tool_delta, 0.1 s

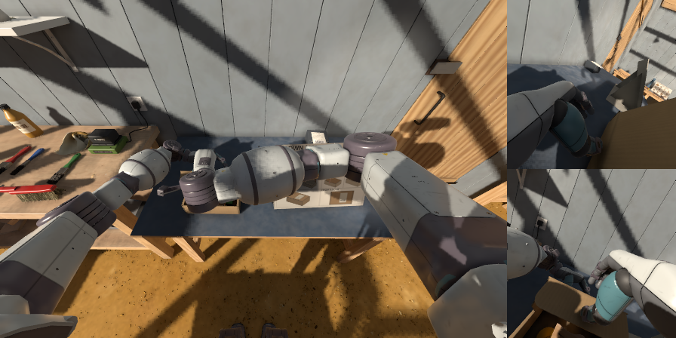R -181 492 424, -16 91 39, 2 -40 92, 52, tips 22 22 153, 30 94 155, 6 95 155. L -177 659 559, 62 51 -60, -69 0 -72, 56, tips 22 -20 153, 30 -96 155, 6 -96 155. Base. Head 0 49. Camera 1517, 0 75 66, 100 0 0

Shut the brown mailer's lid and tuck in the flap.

R496480519490499498502t499498500m500500500 L500500500500500500501t500500500i500500500m500500500 B500500500 E501500
